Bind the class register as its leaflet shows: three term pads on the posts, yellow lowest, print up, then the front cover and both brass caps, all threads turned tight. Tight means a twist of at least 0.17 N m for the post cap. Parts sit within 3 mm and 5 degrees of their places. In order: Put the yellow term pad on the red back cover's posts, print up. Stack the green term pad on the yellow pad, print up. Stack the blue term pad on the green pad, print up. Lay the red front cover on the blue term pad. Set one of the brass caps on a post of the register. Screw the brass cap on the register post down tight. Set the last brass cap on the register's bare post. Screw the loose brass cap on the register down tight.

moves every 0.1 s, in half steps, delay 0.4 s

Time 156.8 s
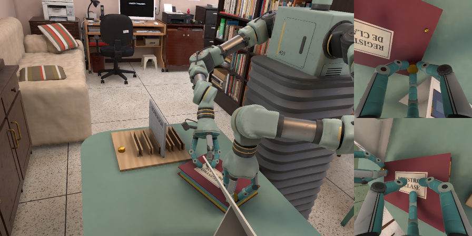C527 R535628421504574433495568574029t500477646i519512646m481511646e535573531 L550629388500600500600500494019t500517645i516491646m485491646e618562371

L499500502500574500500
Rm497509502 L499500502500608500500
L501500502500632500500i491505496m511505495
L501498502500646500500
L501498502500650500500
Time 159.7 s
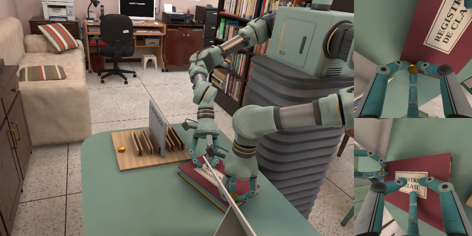C527 R535628421504574433495568574030t500477646i520512646m481512646e536573531 L550629388500600500520500598019t500518645i516491646m485491646e610539368

Rm494508503 L501498502500564500500
Ri507506503
hold
Rm493508504
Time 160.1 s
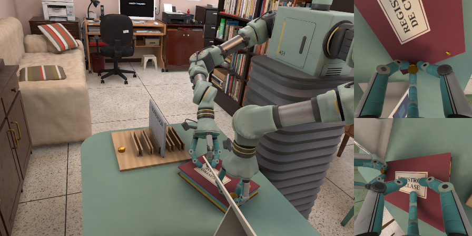C527 R535628421504574433495568574030t500477646i520512646m481512646e535573531 L550629388500600500581500558019t500518645i516491646m485491645e609537369

hold
Ri506507503 Lt500494497i493504497m508504497
Lt500498499i498501499m503501499
Lt500501500i501500500m499500500
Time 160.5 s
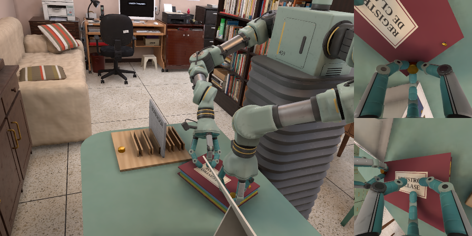C527 R535628421504574433495568574030t500477646i521511647m481511647e535573531 L550629388500600500588500547020t500518645i516491646m485491646e609536369

Lt500502500i502499500m498499500
Rm492509503 Lt500503500i503498500m497498500
Lt500503500i503498500
Ri505507503
L501498502t500502500i502499500m498499500
L501498502500498500500t500502500i502499500m498499500
L501494502500484500500t500502501m498499501
L501492502500462500500t500502501
L501492502500424500500e498502501
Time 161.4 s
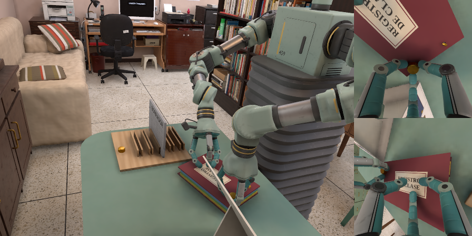C527 R535627421504574433495568574030t500477646i520511647m480511647e535573531 L550629388500600500588500547029t500522646i520489646m481489646e609536369

L501494502500388500500
Ri506507502 L501496502500364500500
R503510503 L501496502500350500500
L501498502500344500500
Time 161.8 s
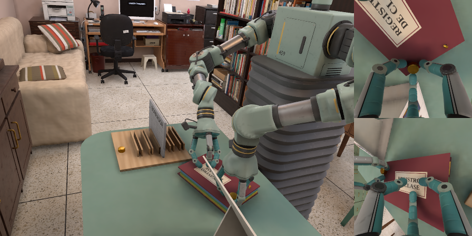C527 R535627421504574433495568574030t500477646i520511647m480511647e535573531 L550629388500600500579500561033t500525647i521488646m479488647e609536369

L501498502500342500500
L501498502500342500500
Ri505507502 L501498502500342500500
L501496502500342500500
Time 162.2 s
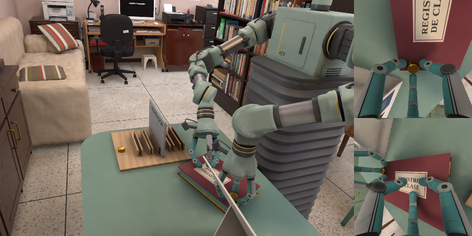C527 R535627421504574433495568574030t500477646i520511647m480511647e535573531 L550628388500600500517500599033t500525647i521488646m479488647e610538368

Rm492509503 L502498501499342498500
L501496502499342498500
L501498502499342498500
L501498502500342500500
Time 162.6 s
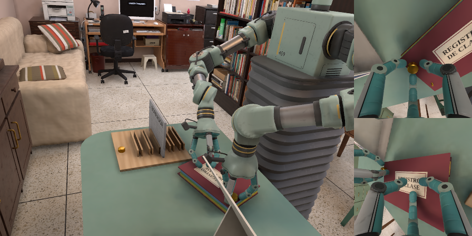C527 R535628421504574433494567574030t500477646i520511647m480511647e535573531 L550628388500600500438500579033t500525647i521488646m479488647e612542368

L501498502498342501500
L502498501498340501500
L501498502500340500500
L501498502500342500500e501518504
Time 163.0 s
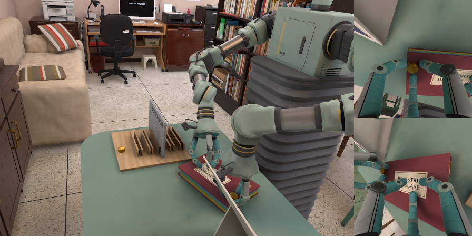C527 R535628421504574433494567574030t500477646i520511647m480511647e535573531 L550628388500600500400500507033t500525647i521488646m479488647e613546368

L501498502500342500500
L501498502500342500500
L501496502500342500500
L501498502500342500500
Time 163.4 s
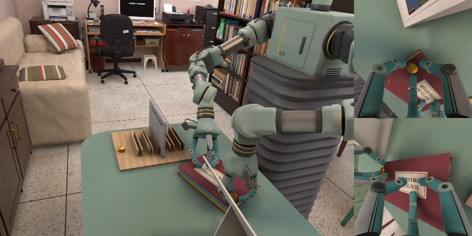C527 R535628421504574433494567574030t500477646i520511647m480511647e535573531 L550628388500600500428500430033t500525647i521488646m479488647e615549368

L501496502500342500500
L501498502500342500500
L501498502500340500500
L501498502500340500500
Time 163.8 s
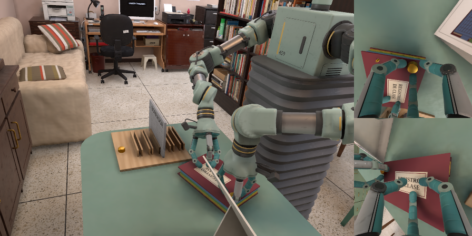C527 R535628421504574433495567574030t500477646i520512647m480512647e535573531 L550628388500600500503500400033t500525647i521488646m479488647e616553369

L501498502500346500500
L502498501500372500500
L502500501500404500500
L502500501500442500500
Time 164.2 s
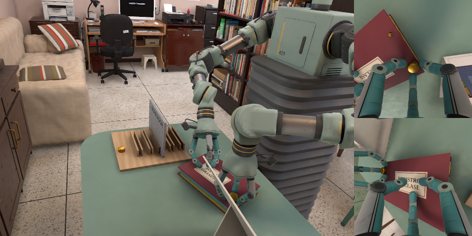C527 R535628421504574433495567574030t500477646i520511647m480512647e535573531 L550628388500600500577500436033t500525647i521488646m479488647e617557369

hold
L501498502
hold
hold
